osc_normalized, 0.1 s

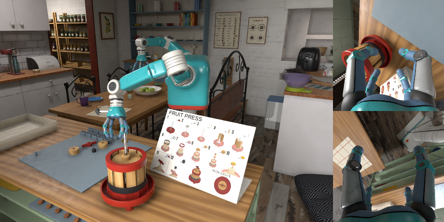R 394 -280 320, 0 0 -100, 0 100 0, 126, tips 0 -73 123, 72 0 123, 0 72 123, -72 0 123. L 283 651 185, -6 42 -91, 74 -59 -32, 62, tips 0 38 123, 37 0 123, 0 -37 123, -38 0 123. Base. Camera -95 1620 632, 15 -94 -31, -99 -15 0

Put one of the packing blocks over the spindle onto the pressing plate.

[0.000, 0.000, 0.000, 0.000, 0.000, 0.000, -1.00, 0.000, 0.000, 0.000, 0.000, 0.000, 0.000, 0.000, 0.000, 0.000, 0.000, 0.000, 0.000, 0.084, -0.112, -0.052, -0.059, 0.001, -0.030, 0.01, 0.000, 0.000, 0.000, 0.000, 0.000, 0.000, 0.000, 0.000, 0.000, 0.000, 0.000, 0.000, 0.000, 0.000, 0.000]
